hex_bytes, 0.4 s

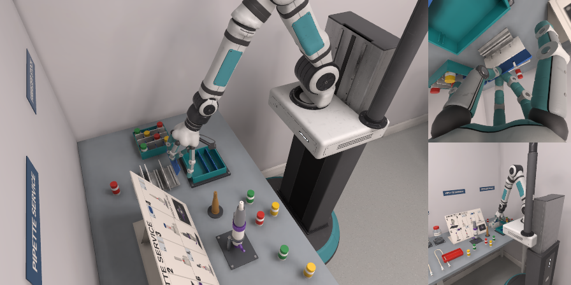R -145 835 759, -47 87 -14, -80 -48 -36, 1, tips 0 -7 146, 90 -29 145, 6 7 147, -6 7 148, -90 -29 145. Base. Camera 947, 0 71 71, 100 0 0

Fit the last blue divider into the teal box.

8104BA729D1092081DFFA800800800800800800800800800800800800800800800800800800
